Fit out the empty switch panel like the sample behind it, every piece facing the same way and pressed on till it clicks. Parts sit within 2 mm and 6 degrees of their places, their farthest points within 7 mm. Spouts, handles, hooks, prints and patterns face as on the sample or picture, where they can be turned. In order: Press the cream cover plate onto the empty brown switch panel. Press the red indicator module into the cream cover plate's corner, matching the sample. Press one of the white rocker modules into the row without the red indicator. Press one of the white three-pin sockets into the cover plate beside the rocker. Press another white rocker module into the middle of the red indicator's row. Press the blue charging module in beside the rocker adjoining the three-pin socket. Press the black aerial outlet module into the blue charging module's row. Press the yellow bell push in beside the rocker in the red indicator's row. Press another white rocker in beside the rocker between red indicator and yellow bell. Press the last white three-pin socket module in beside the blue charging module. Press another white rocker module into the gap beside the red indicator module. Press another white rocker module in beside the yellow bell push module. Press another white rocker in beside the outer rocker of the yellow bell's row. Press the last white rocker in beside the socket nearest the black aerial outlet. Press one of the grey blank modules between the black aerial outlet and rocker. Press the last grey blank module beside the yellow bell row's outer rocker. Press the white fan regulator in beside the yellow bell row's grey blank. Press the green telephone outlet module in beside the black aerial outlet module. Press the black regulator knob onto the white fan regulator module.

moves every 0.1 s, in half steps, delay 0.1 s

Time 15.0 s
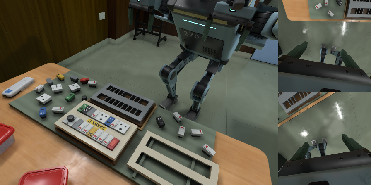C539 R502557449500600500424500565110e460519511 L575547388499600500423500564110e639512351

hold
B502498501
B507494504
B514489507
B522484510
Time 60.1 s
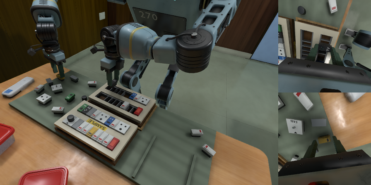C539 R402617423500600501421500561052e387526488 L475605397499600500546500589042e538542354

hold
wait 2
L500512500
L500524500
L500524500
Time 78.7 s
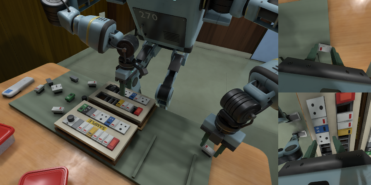C539 R490611389500600500460500409052e421536415 L569618324500600500568500427042e628521351

R430478472500432500500e460448519 L459458523500470500500
R413488467500422500500e457444522 L439452533500456500500
R405496463500420500500e460454527 L427452541500446498500
R403500463500420500500 L420462545500436498500
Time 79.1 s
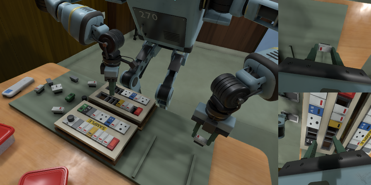C539 R474607383500600500509500400052e413526419 L558609330500600499585500447042e626520350

R403500463500422500500 L415474549500428500500e453534479
R405504463500424502500 L412486552500426500500e452564485
R406510461500422502500 L410494552500424500500e443576489
R404514461500422500500 L408496551500424500500e434582495
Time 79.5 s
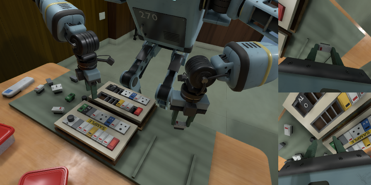C539 R453607375500600500562500421052e406521425 L540604341500600499600500497042e615526345

R407522464500422500500 L410500552500422500500e425570496
R411528466500422500500 L410502552500422502500
R419532468500426500500 L408500551500422502500
R430532472498434500500 L406500553500424500500
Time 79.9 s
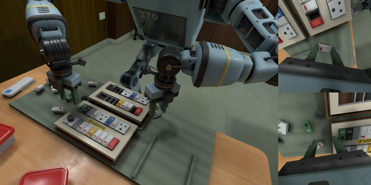C539 R432612367500600501595500468052e404522428 L520604352500600500585500552042e599541344

R449528480498444500500 L411502550500430500500
R470516488500466502500 L431506540500446500500
R487508493500484502500 L453506530500462500500
L473504515500478502500
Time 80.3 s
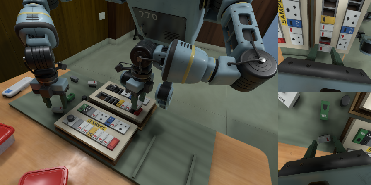C539 R423617364500600501600500501052e404526428 L503605362500600500553500585042e580549345

L487504506500490502500e488500500
Re500492498
L500500500
hold
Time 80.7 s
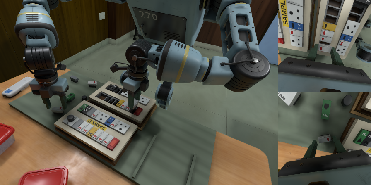C539 R423618363500600501600500502052e405526428 L500605363499600500546501589042e576550346

hold
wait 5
L500512500
L500524500
L500524502500500498500
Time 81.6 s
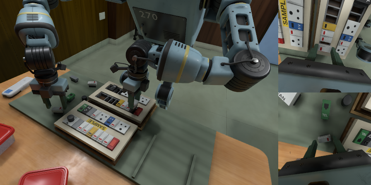C539 R423618363500600501600500502052e405525428 L500606363499600500546501589042e576551346

L500518502
L500516500
L500516500
L500518500
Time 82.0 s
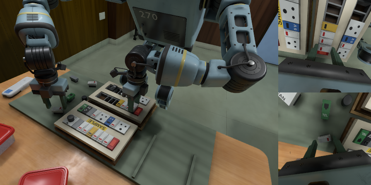C539 R423618363500600501600500502052e405525428 L500611363500600500546500589042e576553347

L500526500
L500534502
L500538502
hold
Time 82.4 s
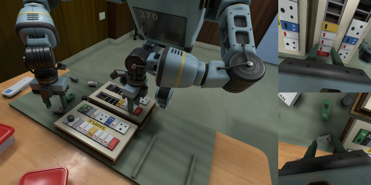C539 R423617364500600501600500502052e405525428 L500612363500600499546500589042e575553348

L502536502
hold
hold
R498512498 L500516502
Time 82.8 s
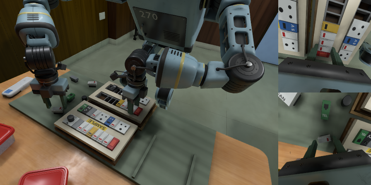C539 R423617364500600501600500502052e405526428 L500614363500600499547501589042e575554348

R498520498 L500504502
R500516500 L500502502
R500504500500500500479 L500500502500500500510
hold
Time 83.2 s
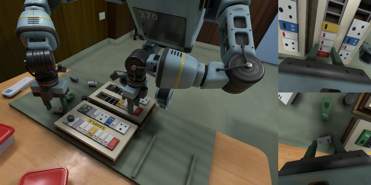C539 R422620363500600501600500502052e405527427 L500614363500600499547501589042e576554348

hold
hold
hold
L500496500
L502490500
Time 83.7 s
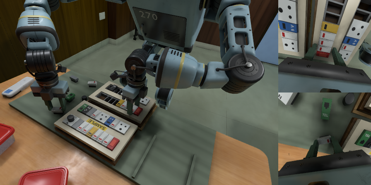C539 R422620363500600501600500502042e405527427 L500614363500600499547501589052e575554348

R500496500 L508474500
R502490500500506500500 L522458504
R512472502500526500500 L553444510
R527456505500548500500 L580438516502500500500
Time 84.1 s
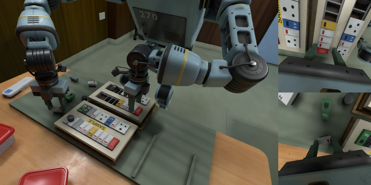C539 R423619363500600501600500500042e405527428 L503608364500600499547501589052e578552347

R547448511500566500500e492466500 L588448517e580470489
R564448515500578500500e496464497 L584462518e576472495
R578458517500582500500e504474491 L564478515
R590470520500578500500e514484482 L537488507
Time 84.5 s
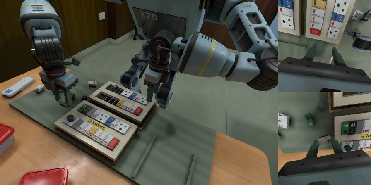C539 R432609365500600500590500456042e404520428 L520597367499600499547501588052e594546345

R598482521500578498500e521494474 L518498503
R602490522500580498500e526502470 L508500502
R606498523500580500500e531518467
R604502522502584500500e533558476
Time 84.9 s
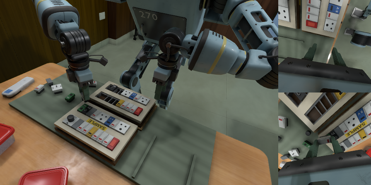C539 R453604370500600500550500413042e407518423 L526595368500600500547500589052e599545345

R604504522502590498500e535598488
R586508519500590498500e537602497
R566512515500588500500e535574497
R543510508500568500500
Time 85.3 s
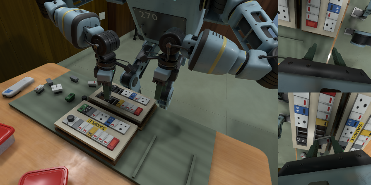C539 R474605374500600501488501401042e415535420 L526595368500600500547500588052e599545345

R524508505500542500500
R508504502500522500500
R502502500
hold
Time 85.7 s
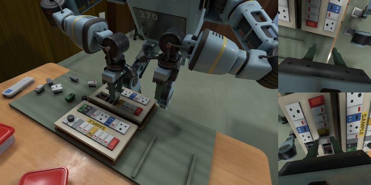C539 R481606375500600501453501412042e419541419 L526595368500600500547500588052e599545345

hold
hold
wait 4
R500512500
R500524500
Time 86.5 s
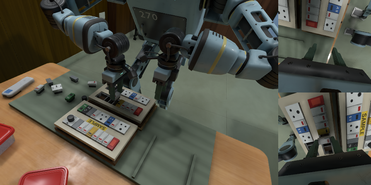C539 R481607375500600501453501412042e419541419 L526595368500600500547500588052e599545345

R500526500
R500518498
R500516500
R500516500
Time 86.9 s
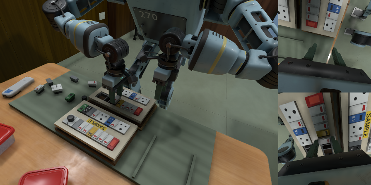C539 R481612375500600501453501412042e420543419 L526595368500600500547500588052e599545345

R500520500
R500526500
R500534500
R500538500
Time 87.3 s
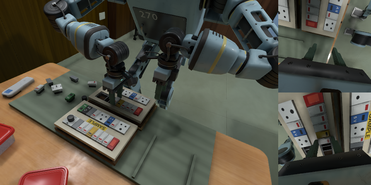C539 R481614375500600501453501412042e421544420 L526595369500600500547500588052e599545345

R500538502
hold
hold
hold
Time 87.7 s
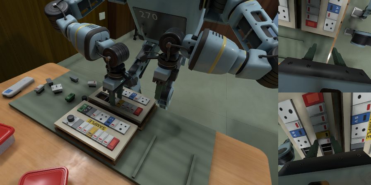C539 R481615375500600501453500412042e421545420 L526595369500600500547500588052e599545345

R500516500
R500504500500500500510
R500502500
hold
hold
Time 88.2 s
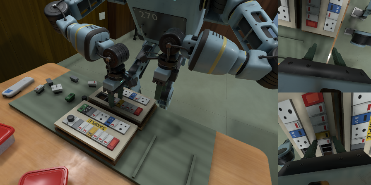C539 R481615375499600501453500412052e421545420 L526595368500600500547500589052e599545345

R500498500
R500494500
R498488502
R491480502e488482500
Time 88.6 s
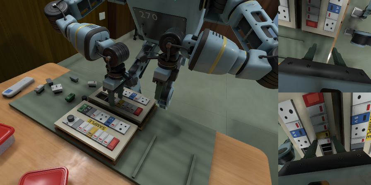C539 R481614375500600501453500412052e421545420 L526595368500600500547500588052e599545345

R481474504
R451478509500498500500
R419486517500496500500
R394494522500494500500
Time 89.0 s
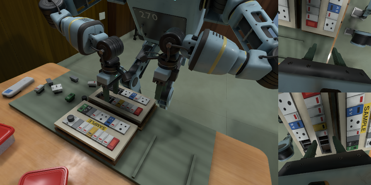C539 R473610377500600501454500411052e416541422 L526595368500600500547500589052e599545345

R381500526500490500500
R375502527500488500500e434472577
R375500527500486500500e442468576
R375500527500484500500e451472576
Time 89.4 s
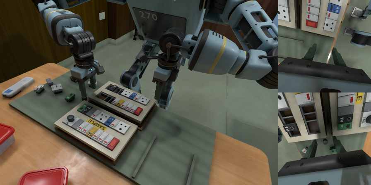C539 R447609383500600500461500408052e401537437 L526595368500600500547500588052e599545345

R375502527500484500500e459476574
R375504527500484500500e468480571
R375508527500486500500e475482564
R375518527500488500500
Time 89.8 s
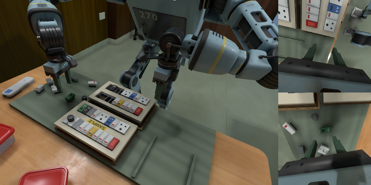C539 R420610389500600500472500404052e392531454 L526595368500600500547500589052e599545345

R377526525500490500500
R390530521500492500500
R408528521500494502500
R440518513
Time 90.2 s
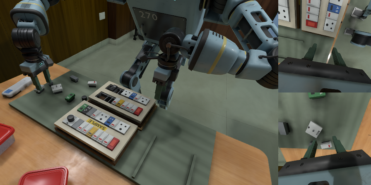C539 R395615394501600500479501402052e389530464 L526595368500600500547500589052e599545345

R468510506
R489504502
hold
R500500500
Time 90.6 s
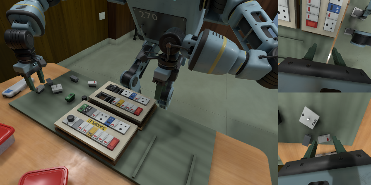C539 R388617396500600500479500402052e389531466 L526595368500600500547500588052e599545345

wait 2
R500512500
R502520500500498500500e502502490
R502516500
R500504498500500500479
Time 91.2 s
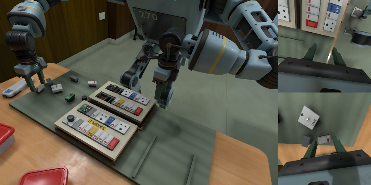C539 R389620396500600500480500402052e389532465 L526595368500600500547500588052e599545345

hold
hold
hold
hold
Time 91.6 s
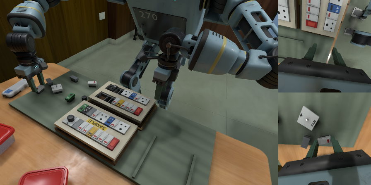C539 R389620396500600500480500402042e389531464 L526595368500600500547500588052e599545345

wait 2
R500496500
R502488500
R513472498
R529456496500502500500
R555450488500504500500
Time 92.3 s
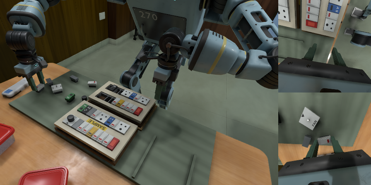C539 R390617396500600500480500402042e389530465 L526595368500600500547500588052e599545345

R578452485502506500500
R601466481502508500500
R619480476500510498500e511502455
R625494475500512498500e518510440
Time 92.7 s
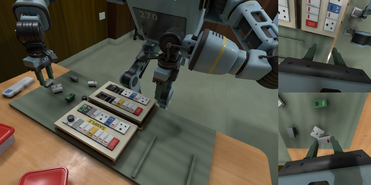C539 R406608392499600500475500403042e389528463 L526595368500600500547500589052e599545345

R625498475500514500500e523516435
R627502478500516500500e530522430
R627500476500516498500e537524426
R627500476500514498500e546526421
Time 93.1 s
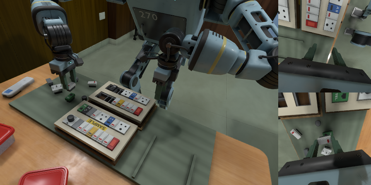C539 R433607387500600500466500406042e394531449 L526595368500600500547500589052e599545345

R625500475500512500500e552524421
R619500476500512500500e558522424
R610500479500510498500
R589500483500506498500
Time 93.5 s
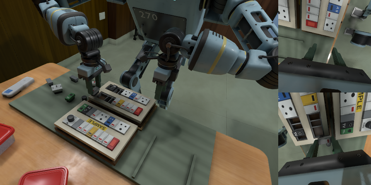C539 R460607381500600501457501410042e405537432 L526595368500600500547500589052e599545345

R566500486500504500500
R538500491
R519500496
hold
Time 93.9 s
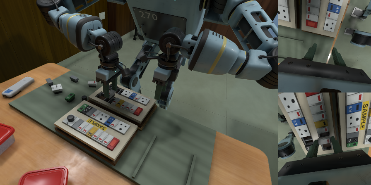C539 R475607378500600501453501411042e414540423 L526595368500600500547500588052e599545345

hold
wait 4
R500500500500502500500
hold
hold
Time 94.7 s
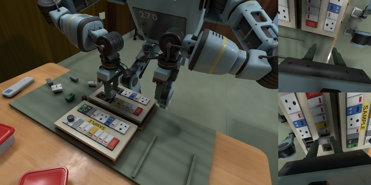C539 R476607378500600501453501412042e415540422 L526595368500600500547500589052e599545345

R500512500
R500524500
R500524500
R500516500
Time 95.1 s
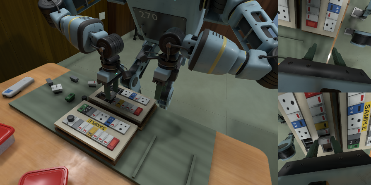C539 R476609378500600501453501412042e415541422 L526595368500600500547500589052e599545345

R500514500
R500516500
R500520500
R500526500
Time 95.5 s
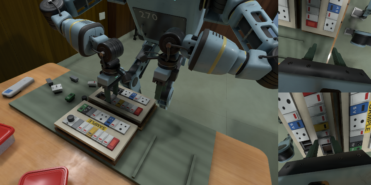C539 R476613378500600501453501412042e416543423 L526595368500600500547500589052e599545345

R500534502
R500538502500500500500e506512501
R500538502
hold
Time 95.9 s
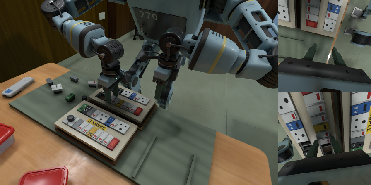C539 R476614378500600500453500412042e416544423 L526595369500600500547500588052e599545345

R500534502
hold
R500530502
R500516502
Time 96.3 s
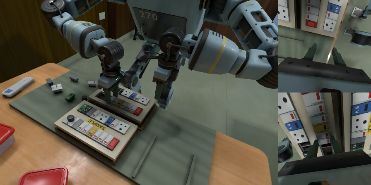C539 R476615378499600500453500412042e417544422 L526595369500600500547500588052e599545345

R500502502500500500510
R500500502
R500498500
hold
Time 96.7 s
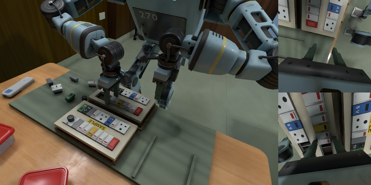C539 R476615378499600501453500412052e416544423 L526596368500600500547500589052e599545345

hold
R500494500
R500488502500494500500
R495480505500472500500
